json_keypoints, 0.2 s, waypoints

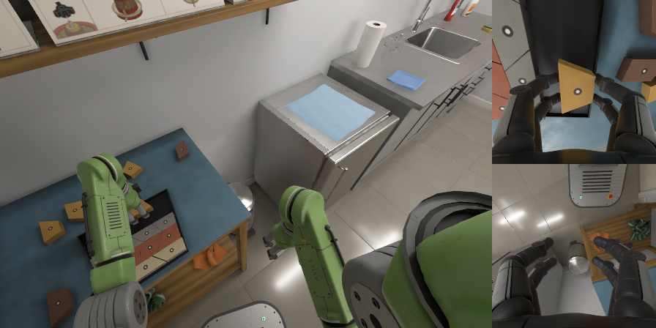R 274 -190 65, 0 0 -100, 0 100 0, 60, tips 18 -38 146, 18 38 147, -18 38 147, -18 -38 147. L 526 240 55, 12 4 -99, 94 33 13, 46, tips 19 35 146, 18 -27 146, -18 -26 146, -18 36 146. Base. Camera 104 -21 729, 59 -17 -79, -28 -96 0
{"right": {"points": [273.8, -190.0, 185.4, 273.6, -229.8, 65.4, 273.6, -150.1, 65.4], "thumb": [18.4, -38.0, 146.4], "index": [18.4, 37.8, 146.6], "middle": [-18.4, 37.8, 146.6], "ring": [-18.4, -37.8, 146.6]}, "left": {"points": [512.0, 235.3, 174.5, 557.2, 250.7, 59.6, 495.8, 229.1, 51.3], "thumb": [18.6, 34.9, 146.1], "index": [18.4, -26.7, 146.1], "middle": [-18.4, -26.2, 145.9], "ring": [-18.4, 35.6, 145.9]}, "base": [0.0, 0.0, 0.000]}

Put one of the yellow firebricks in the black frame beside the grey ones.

{"right": {"points": [273.8, -190.0, 185.4, 273.6, -229.9, 65.5, 273.6, -150.3, 65.4], "thumb": [18.4, -37.8, 146.4], "index": [18.4, 37.2, 146.6], "middle": [-18.4, 37.2, 146.6], "ring": [-18.4, -37.2, 146.6]}, "left": {"points": [512.1, 235.5, 151.0, 550.5, 248.5, 35.3, 502.8, 231.8, 28.8], "thumb": [18.6, 21.4, 143.1], "index": [18.4, -6.3, 139.1], "middle": [-18.4, -7.2, 139.4], "ring": [-18.4, 16.1, 141.4]}, "base": [-0.2, 0.1, 0.001]}
